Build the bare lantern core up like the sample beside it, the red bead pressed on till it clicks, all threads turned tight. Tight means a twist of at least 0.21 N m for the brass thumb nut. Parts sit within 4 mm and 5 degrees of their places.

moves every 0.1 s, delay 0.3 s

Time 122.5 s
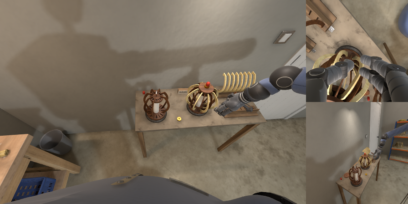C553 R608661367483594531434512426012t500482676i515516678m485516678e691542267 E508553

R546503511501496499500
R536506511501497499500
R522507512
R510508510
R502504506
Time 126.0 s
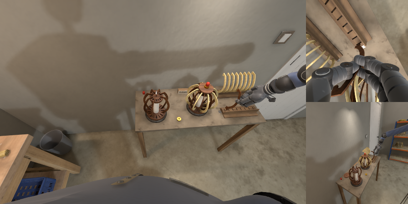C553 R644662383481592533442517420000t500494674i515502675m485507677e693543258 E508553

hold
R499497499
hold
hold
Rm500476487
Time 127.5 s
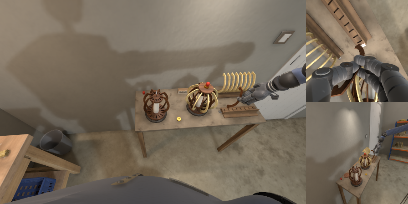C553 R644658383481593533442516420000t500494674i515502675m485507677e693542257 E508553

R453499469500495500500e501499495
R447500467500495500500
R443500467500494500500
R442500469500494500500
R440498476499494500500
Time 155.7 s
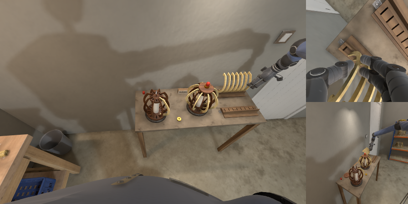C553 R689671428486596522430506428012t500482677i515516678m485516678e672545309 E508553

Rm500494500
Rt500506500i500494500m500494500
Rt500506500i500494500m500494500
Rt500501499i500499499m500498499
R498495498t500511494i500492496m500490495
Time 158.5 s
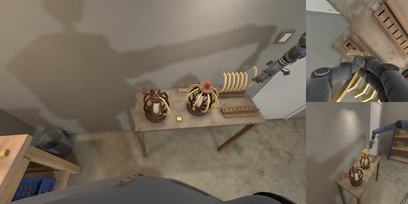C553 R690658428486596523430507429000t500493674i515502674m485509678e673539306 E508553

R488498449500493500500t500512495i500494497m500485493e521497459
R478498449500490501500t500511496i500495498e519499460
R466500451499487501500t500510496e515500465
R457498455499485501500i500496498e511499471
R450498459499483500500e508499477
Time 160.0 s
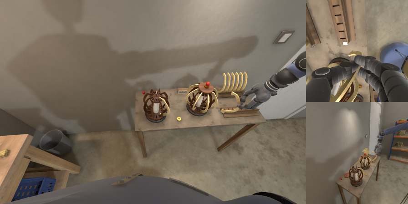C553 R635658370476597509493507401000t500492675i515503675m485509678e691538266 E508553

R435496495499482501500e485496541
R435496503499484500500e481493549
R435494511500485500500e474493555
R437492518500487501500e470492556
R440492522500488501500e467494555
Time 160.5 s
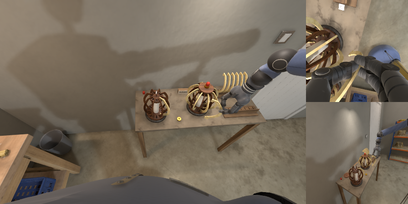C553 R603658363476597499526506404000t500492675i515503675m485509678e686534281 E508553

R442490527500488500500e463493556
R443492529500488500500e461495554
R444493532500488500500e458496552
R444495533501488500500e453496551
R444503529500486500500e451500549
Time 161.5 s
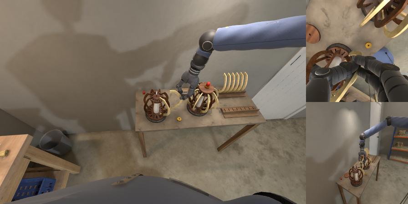C553 R544657389479597487569505428000t500492675i515503675m485509678e644529338 E508553

R491504500
R497501499
R499499499
hold
hold
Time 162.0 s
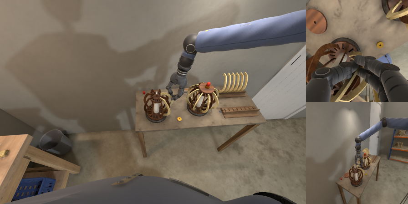C553 R533662392481597485577505437000t500492676i515503675m485509678e630531349 E508553

hold
R500498499502503501500
R501498499503506501500
R502498499503505501500
hold
hold
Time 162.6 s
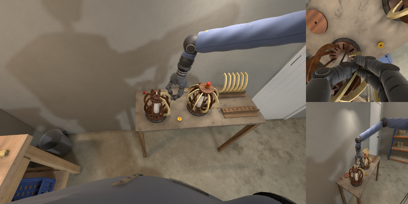C553 R533662392481597487576506435000t500492676i515503675m485509678e631532348 E508553

hold
hold
hold
R500500499
R500502499
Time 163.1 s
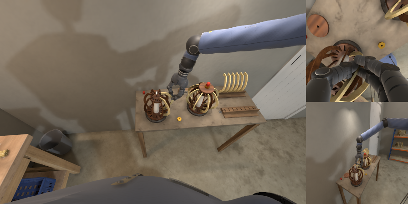C553 R533662392479597490573509432000t500492676i515503675m485509678e634533347 E508553

R499504499
R499504499
R499504499
R499503499
R498502498
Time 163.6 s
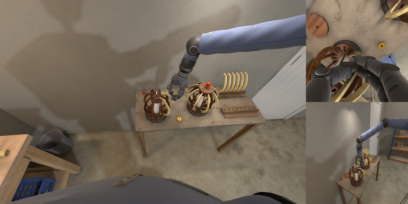C553 R534663392479597490573509432000t500492676i515503675m485509678e634533347 E508553

R497501498
R498502498
R499503499
R499503499
R499503500
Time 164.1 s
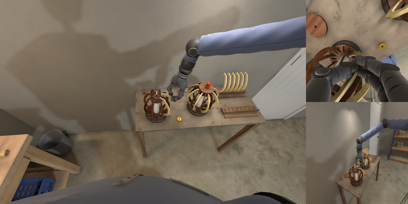C553 R533665392479597490573509432000t500492676i515503675m485509678e633535347 E508553

R499503499
R499502499
hold
hold
R499499499500500499500
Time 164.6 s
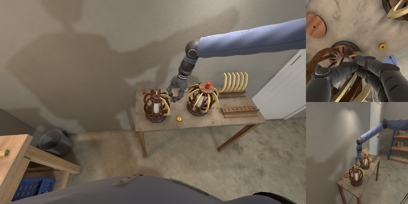C553 R533668392479597490573509432000t500492676i515503675m485509678e633536347 E508553

hold
hold
hold
hold
hold
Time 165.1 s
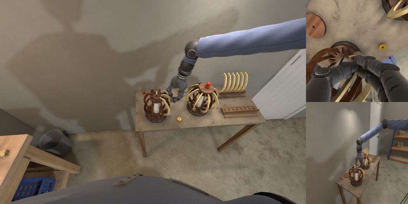C553 R533668392480597490573508432000t500492676i515503675m485509678e633536348 E508553

R499500499
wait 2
Rt500506497i500497498m500488494
Rt500502499i500499499m500496498
Rt500499500i500501500m500501500
Rt500498500i500502500m500502500
Rt500497500i500503500m500503500
Rt500496500i500504500m500503500
Rm500503500
Rt500498500i500503501
Rt500498501i500505502
Ri500505502
Rt500498501i500505502
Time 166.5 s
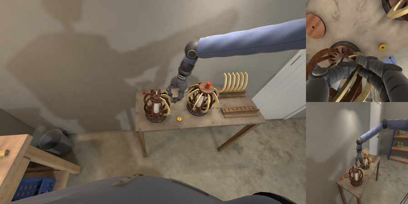C553 R533668392480597490573508432002t500487676i515507675m485514678e633536348 E508553

R499499498
R500498498
R506495499
R513491500i500501500
R521488500
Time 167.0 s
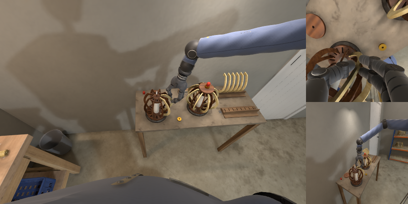C553 R534668392480597490573508432007t500485677i515513678m485514678e633536348 E508553

R527485498500501500500e520490485
R532485490500505500500e528490478
R535485480500509500500
R541485472500512500500
R546483469500515500500
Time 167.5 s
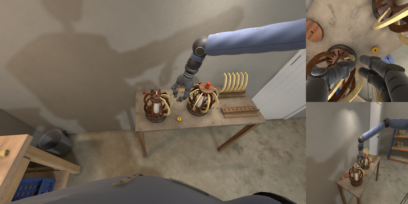C553 R544663392480597490572508431008t500484677i515514678m485514678e639533343 E508553

R550484468499516500500e547496450
R551484470499517500500e546496446
R553486475499517500500e543499444
R555488480499518500500e539502443
R558490489499519500500e533503446
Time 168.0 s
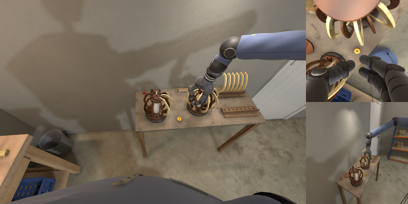C553 R567656377477597496553509416008t500484677i515514678m485515678e662530321 E508553

R559493496499519500500t500499500i500501500m500501500e527505451
R559496506499519500500e522507458
R557499512499519500500t500499500e516508467
R555502519499518500500t500499500i500501500e511507477
R554504524500518500500e507506484
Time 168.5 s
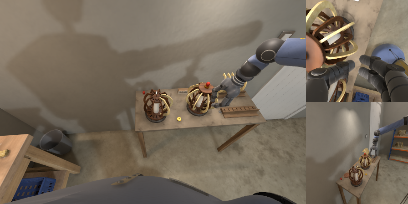C553 R597651372476597503522509403008t500484677i515515678m485515678e681530292 E508553

R553506527500518500500
R552506528500518500500t500499500i500501500m500501500
R552505529500518499500
R552506530501518499500e499505504
R550506530501518499500e498506507
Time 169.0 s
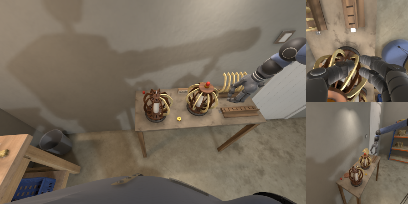C553 R626653383476597510489507401010t500483677i515516678m485515678e686533281 E508553

R550506531501518500500e496506511
R550507531501518499500
R549507532501517499500
R547509533501517499500
R546509534501517499500
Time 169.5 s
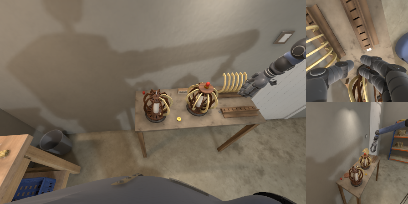C553 R654658400479597516458506410012t500482677i515516678m485516678e685537283 E508553

R539511531501515499500
R530511527501511498500e486511528
R517511521501507498500e488510525
R506508515e489510520
R501505507501501499500e494507513
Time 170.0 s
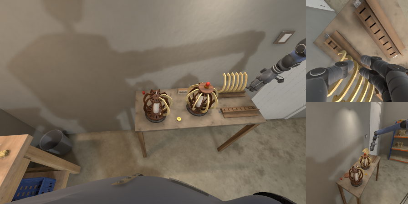C553 R678664416484597521434505425012t500482677i515516678m485516678e681541293 E508553

hold
hold
hold
hold
R498498500
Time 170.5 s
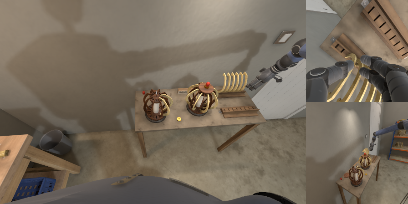C553 R682667421486597522431507428012t500482677i515516678m485516678e677543300 E508553

R498497500
R498497500
R498497500
hold
hold
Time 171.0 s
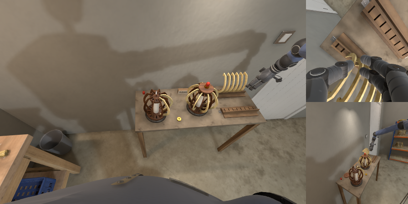C553 R681667422487597522431507428012t500482677i515516678m485516678e677543300 E508553

R498503504500501500500
R498507508
R498508511
R499506510
R498503508
R500500506
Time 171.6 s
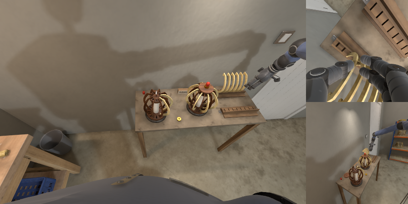C553 R681669425487597522430507429012t500482677i515516678m485516678e676545303 E508553

R500499503
R500499501
hold
hold
Rt500505500i500496500m500495500
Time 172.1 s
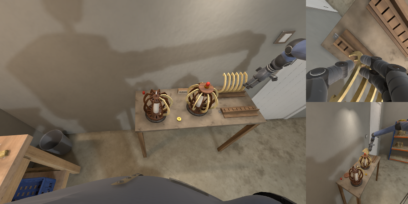C553 R682671428486597522430507429012t500482677i515516678m485516678e673546307 E508553

Ri500495500
Rt500505500i500495500m500494500
Rt500506500i500495500m500494500
Rt500505500i500495500m500495500
R499496499t500505497i500496498m500496498
R499493499t500515491i500489494m500487493
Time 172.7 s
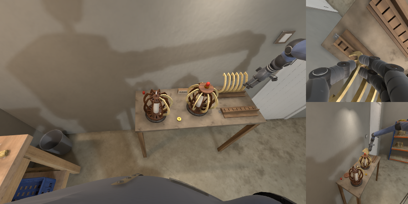C553 R682672429487597522430507429003t500487677i515512678m485512678e673547307 E508553

R499488499t500525485i500482490m500478488
R499483498t500526484i500482490m500476487
R499480498t500524486i500484492
R499480498m500475487
R499482498
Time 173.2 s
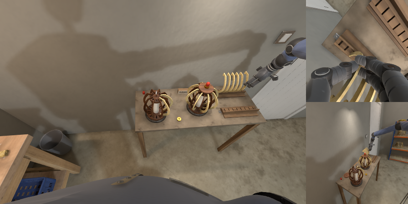C553 R682670429487597522430507429000t500493674i515503675m485509678e673546307 E508553

R499483499
R499487499
R499492499
hold
R499497499
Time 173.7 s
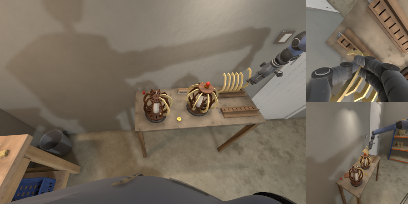C553 R682661428487596523430507429000t500493674i515502674m485509678e674541305 E508553

hold
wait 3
R499498498
R499498497
hold
Rt500523487m500474486
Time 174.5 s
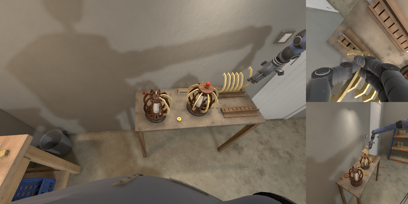C553 R682659428487597522430507429000t500493674i515502674m485509678e674541305 E508553

hold
R499496500t500521489i500487493m500477488
R500489501t500517492i500490495m500480490
R502480503500499500500t500514493i500492496m500482491
R503467506500498500500t500512494i500493497m500483492
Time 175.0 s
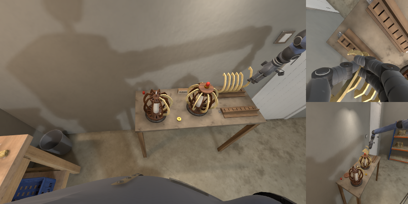C553 R682659428487597522430507429000t500493674i515502674m485509678e674541304 E508553

R503456509500497500500t500511495i500494498m500484493e490482513
R502446511500496500500t500510496i500495498e486475517
R500440513500494500500i500495498
R494438514500492500500t500509496i500496498
R487442512499490500500m500485493
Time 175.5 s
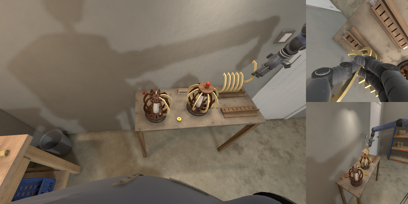C553 R684644431486596522432507427000t500493675i515503675m485509678e673535306 E508553

R478451510499488499500
R470461508499487499500
R461472504499485500500t500509496
R452481502499482500500
R444491499500480500500t500508496e486490514
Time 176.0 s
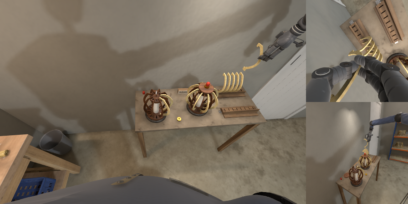C553 R679616438483596520446507416000t500492675i515503675m485509678e666520312 E508553

R439499498500479500500
R436504497500479500500
R436508497499480500500
R437510496499480500500
R436511496500480500500
